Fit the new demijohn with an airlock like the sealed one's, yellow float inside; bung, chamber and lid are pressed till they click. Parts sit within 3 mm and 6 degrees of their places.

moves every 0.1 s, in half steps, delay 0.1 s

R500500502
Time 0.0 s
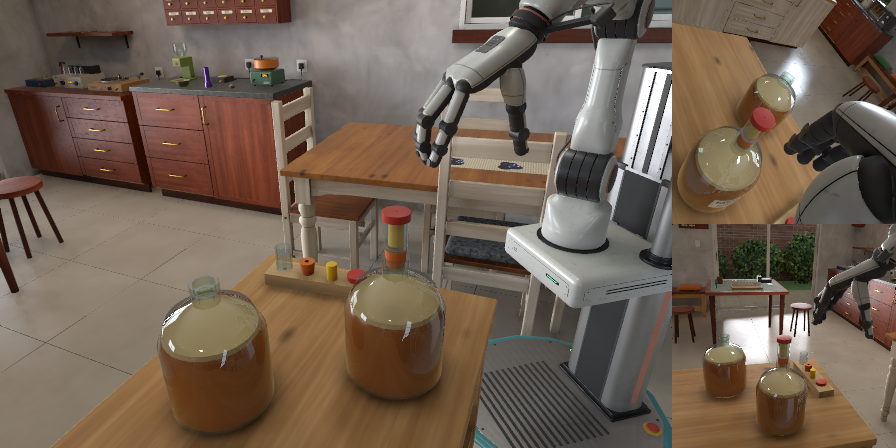C526 R558562440500600500402500478136t521485675i530648677m506649678r482650673l460647646e657516529

hold
Ri501500500m501500500r500485502l500497502
Ri503500500m502500500r501441491l502469509
Ri503500500m503500500r502417458l509424494
Rr503431425l510414454
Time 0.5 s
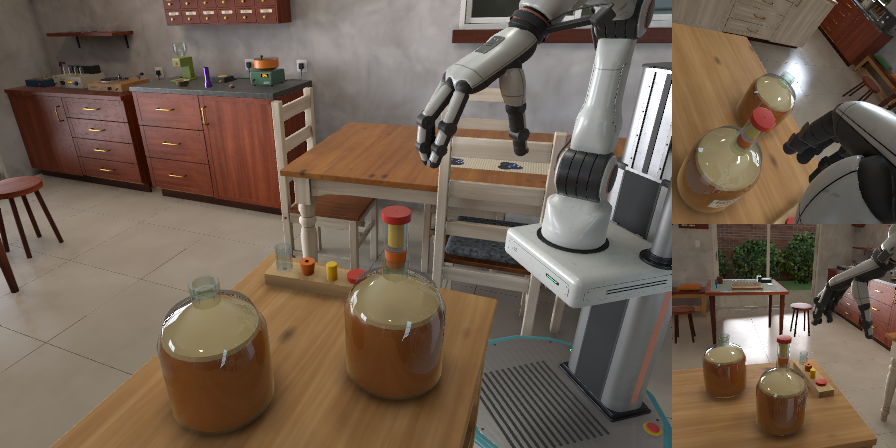C526 R558562440500600500402500478136t521485675i532648677m507649678r483606670l462625654e657516529

Rr502469435l506447436
Rl501487452
Rr501500492l499502479
Rr501500497l501500495
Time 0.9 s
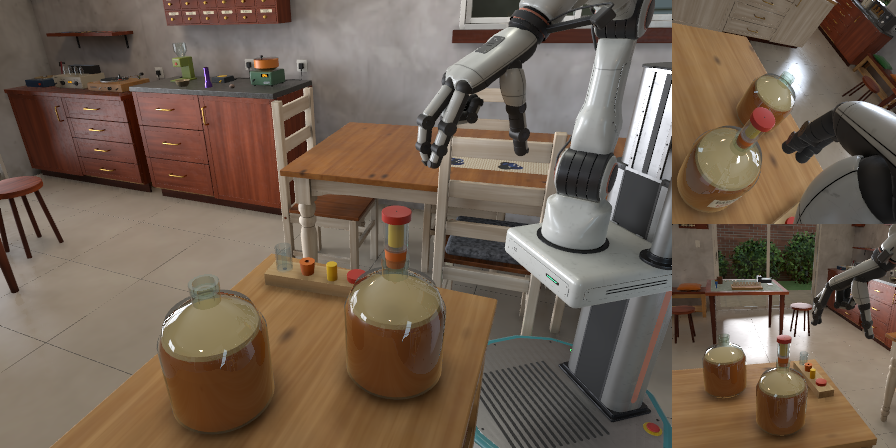C526 R558562440500600500402500478136t521484675i533648677m509649678r485557596l469555591e657516529

R502494502i501500500l501500497
R502484502l501500497e500486500
R500470502e500470500
R500458502e500460500
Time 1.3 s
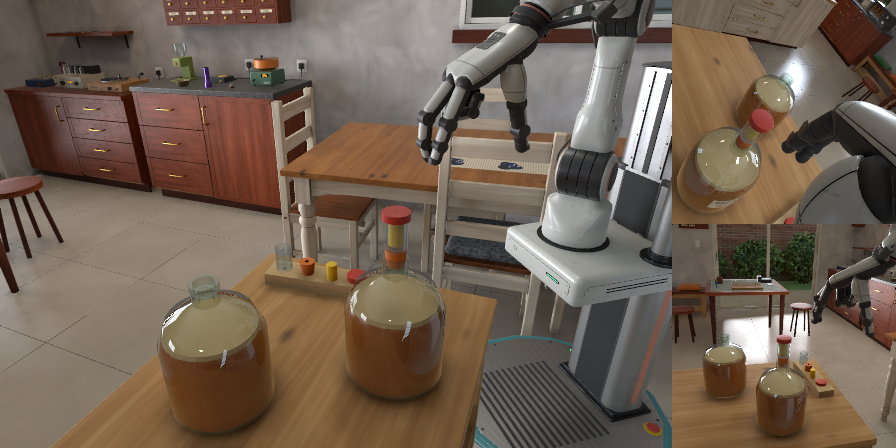C526 R558559440500600500402500478136t521484675i534648677m509649678r486557594l469555586e657515529

R500448502e498458498
R500448502e498458500
R500456502e500458500
R502458502e500458500
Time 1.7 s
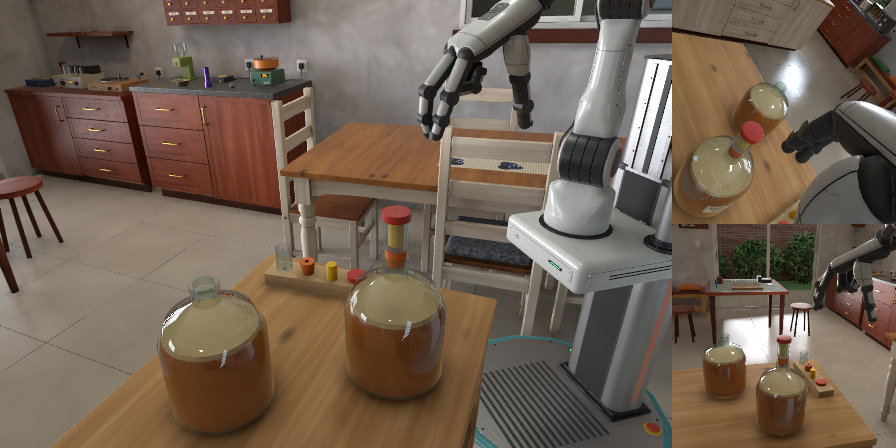C526 R558549440500600500402500478136t521484675i534648677m509649678r486557594l470555585e657506528

R502456502e500458500
R500458502e500458500
R500458502e500458500
R500458502e500458500
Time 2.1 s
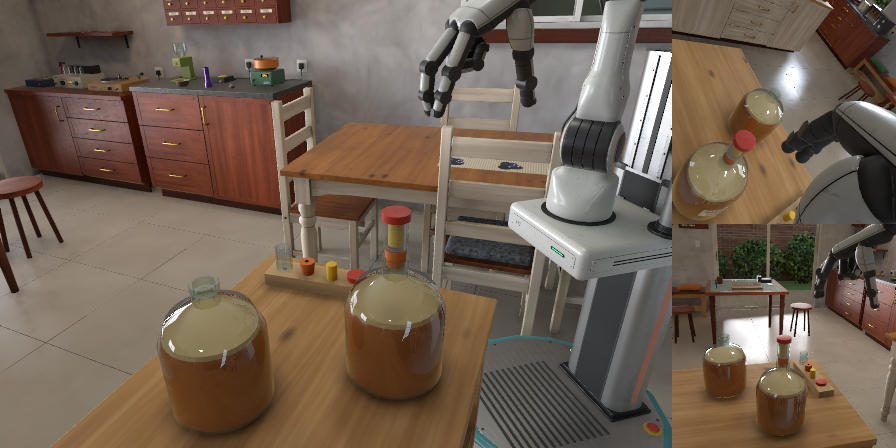C526 R558540440500600500402500478136t521484675i534648677m509649678r486557594l470555585e657497529

R500458502e500460500
R500460502e500460500
R501466504e502460502
R501478504e504466503
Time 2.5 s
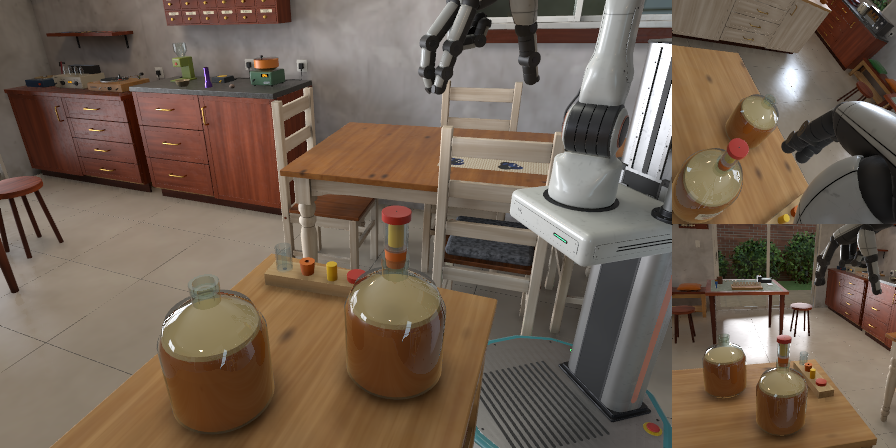C526 R558531440500600500402500478136t521484675i534648677m509649678r486557594l470555585e657488528

hold
hold
hold
hold
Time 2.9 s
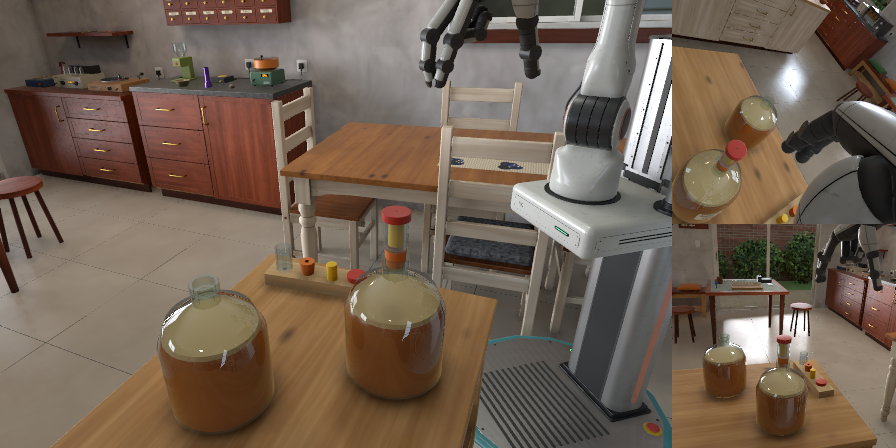C526 R558530440500600500402500478136t521484675i534648677m509649678r486557594l470555585e657483529

hold
B501499501
B503494507
B508485517
B513474528
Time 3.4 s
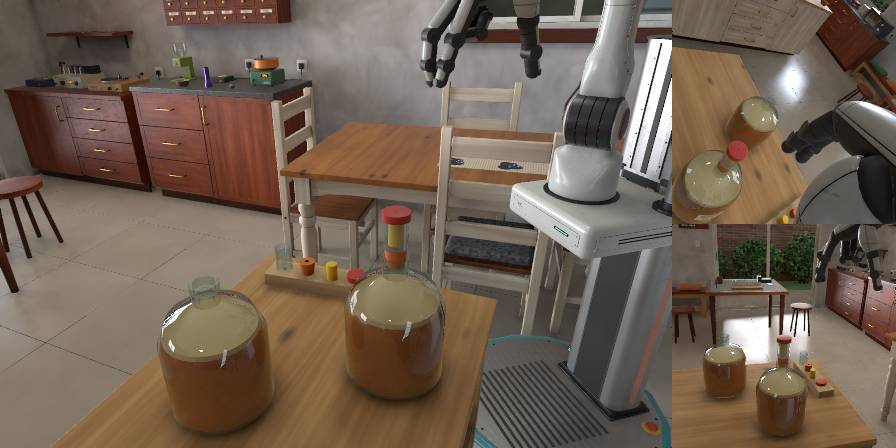C526 R559529440500600500403500476136t521484675i534648677m509649678r486557594l470555585e656483530

B518465538
B523458547
B526453554
B530448561
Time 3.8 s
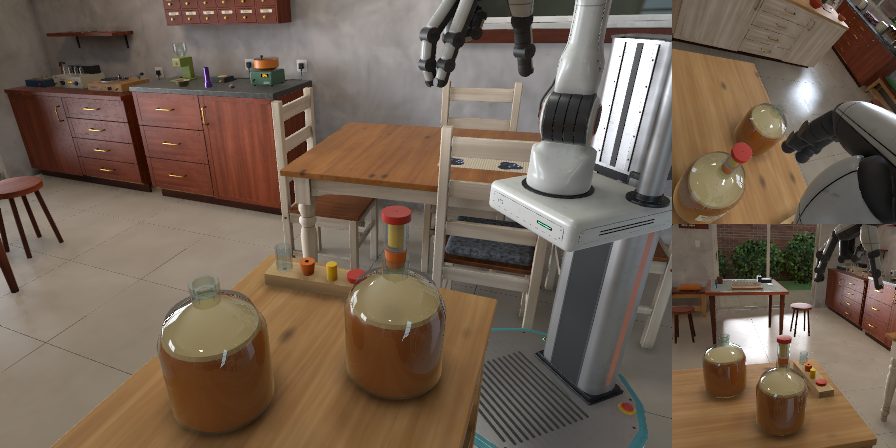C526 R557529441500600500406500465136t521484675i534648677m509649678r486557594l470555585e645483540

B532444565
B534441568
R497500501 B533441568
B533443566
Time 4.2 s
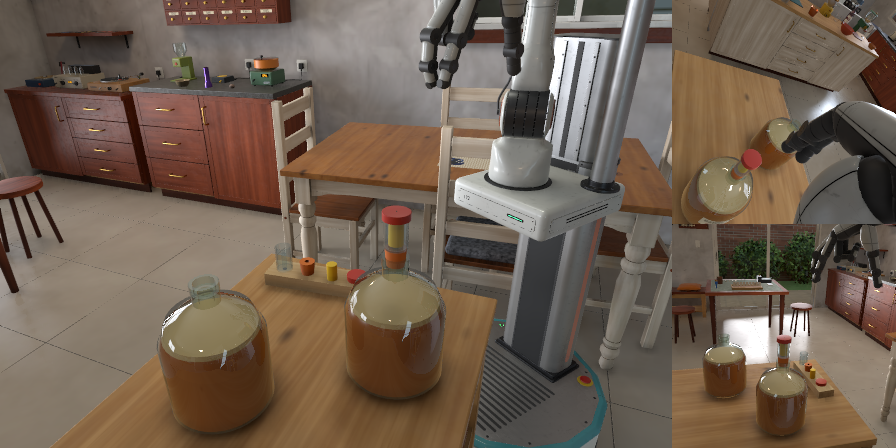C526 R556529442500600500415500447136t521484675i534648677m509649678r486557594l470555585e623483556

B531445563
B529449559
B524455552
B521462544
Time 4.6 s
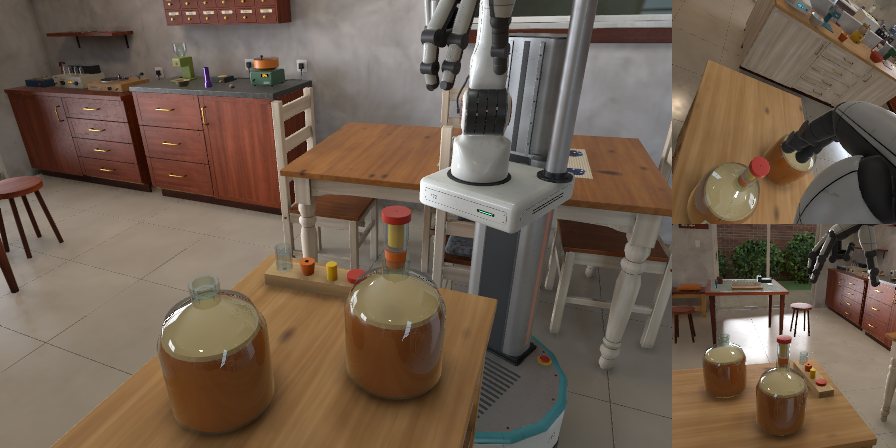C526 R554529442500600500426500432136t521484675i534648677m509649678r486557594l470555585e598483567

B516470534
B511479525
B506488514
hold
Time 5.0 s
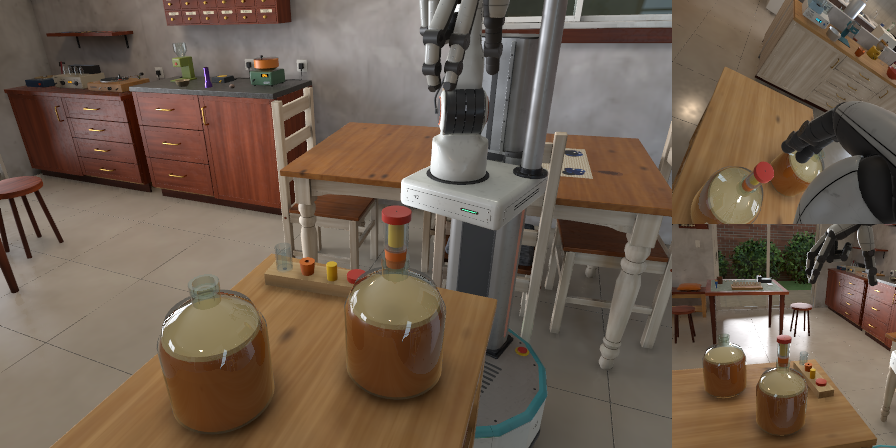C526 R553529442500600500433500426136t521484675i534648677m509649678r486557594l470555585e584483571

hold
hold
hold
hold
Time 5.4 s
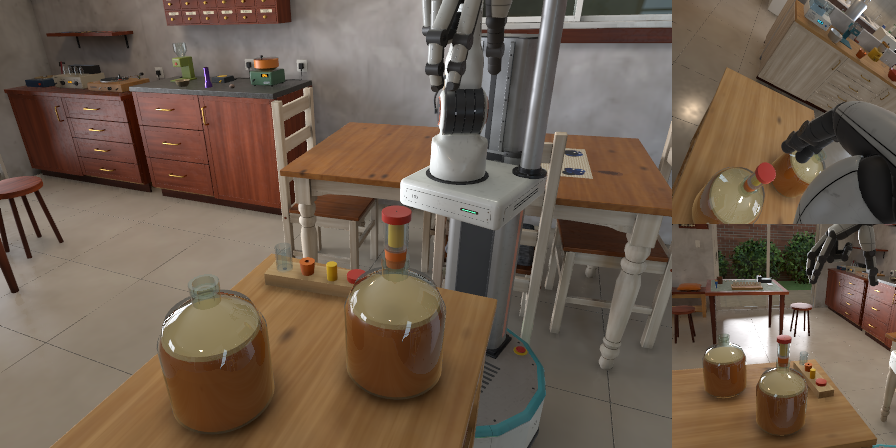C526 R553529442500600500433500425136t521484675i534648677m509649678r486557594l470555585e582483571

R487494510t500502501i500495501m500498500
R475488520500498500500t500507501i500489501m500492500
R458490531t500511501i500486501m500488500
R449500537500496500500t500513501i500489500m500488500
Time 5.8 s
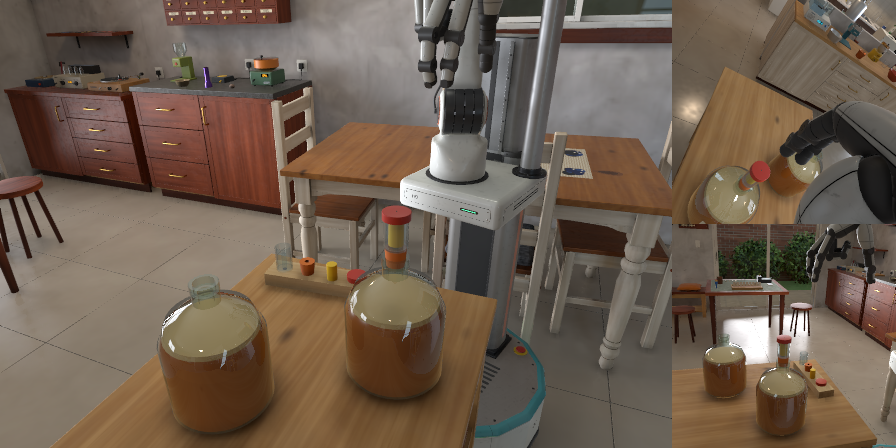C526 R550528444500600500434500425131t521489676i534639678m509644678r486557594l470555585e583484572

R441514543500494500500t500512500i500489500m500488500
R438526546499494501500t500512500i500489500m500488500
R432542548499494501500t500511500i500489500m500488500
R431554550499492501500t500512500i500489500m500488500
